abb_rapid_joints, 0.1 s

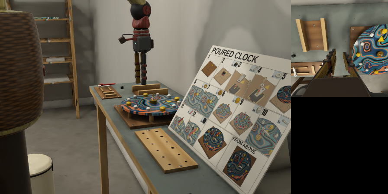R joints -16 39 40 77 -1 23 17, 591 156 97, 1 -1 -100, -1 -100 1, 25. Torso joints 472. Base. Camera 200 -1029 369, 31 91 -27, 95 -32 -1
MoveAbsJ [-15.7,38.8,40.3,76.9,-1.4,23.3,17.3], vmax, fine, tool0;
g_MoveTo 25.5;
Set_torso [472.1];
Set_base [0.0,0.0,0.0];

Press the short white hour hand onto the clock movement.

MoveAbsJ [-21.1,38.6,41.0,77.6,-0.5,22.4,21.8], vmax, fine, tool0;
Set_base [0.0,0.1,0.0];
